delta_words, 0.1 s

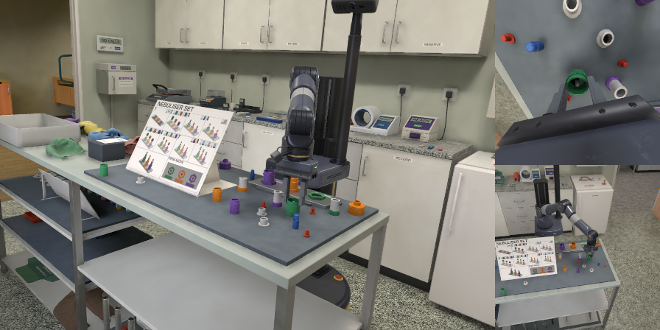R 156 360 1044, 0 100 0, -83 0 55, 39. Base. Camera 421, 1 25 97, 100 -6 0

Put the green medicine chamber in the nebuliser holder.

R up 8 away 1 tipaway 0 close 11
